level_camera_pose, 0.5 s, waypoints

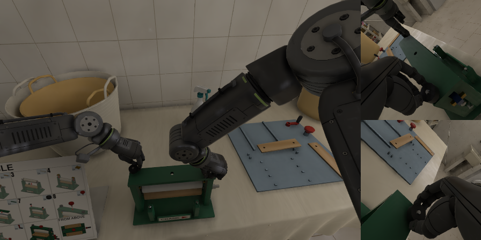R 98 457 287, -1 100 0, 98 1 17, 20, tips 10 22 104, 20 55 105, 5 54 105, -9 36 47, -18 35 42. L -152 454 313, 1 100 3, -100 1 2, 0, tips 2 -36 100, 19 -53 107, 2 -41 103, -8 -36 47, -18 -35 43. Base. Camera 662, 0 63 77, 100 0 0
R525614322499600500598501517020t500500500i500500500m500500500r500500500l500500500 L462613328501600503400501502000t500500500i500500500m500500500r500500500l500500500 B500500500

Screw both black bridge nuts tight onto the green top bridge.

R524614322500600500600500509005t515527489i498487496m499486494r500499500 L461614327500600502400500501000t512485494i498521493m502510495r500501500
